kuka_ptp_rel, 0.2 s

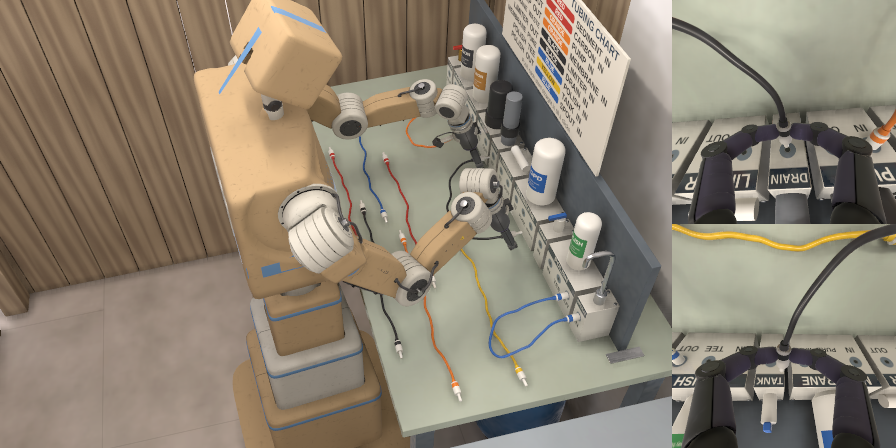R joints 31 -6 -18 87 -31 -96 -35, 509 -123 98, 41 0 -91, 8 100 4, 9, tips 0 -14 129, 0 12 130. L joints 41 -1 -10 64 -35 -81 -53, 567 177 62, 36 -5 -93, 14 99 0, 9, tips 0 13 129, 0 -12 129. Torso joints 600. Base. Camera -126 -1111 1428, 14 65 -74, 96 -29 -7

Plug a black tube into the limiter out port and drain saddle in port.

R: GRIP(0.0)
L: GRIP(0.0)
